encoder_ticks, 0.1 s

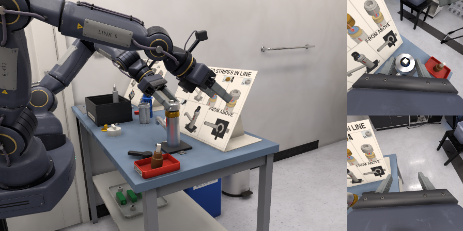R joints 9 15 3 91 -4 25 158, 616 -298 228, 75 13 -65, 17 -99 0, 72. L joints 3 40 49 100 100 -35 47, 536 -75 166, 57 -46 -68, -63 -78 0, 57. Torso joints 461. Base. Camera 320 -995 377, 23 94 -26, 97 -24 -4
2147,2219,2079,3082,2003,2327,3842,72,2080,2503,2607,3190,3185,1654,2588,57,461,0,0,2048

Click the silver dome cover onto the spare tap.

2147,2219,2079,3082,2003,2327,3842,72,2078,2506,2600,3194,3173,1660,2599,47,461,0,0,2048
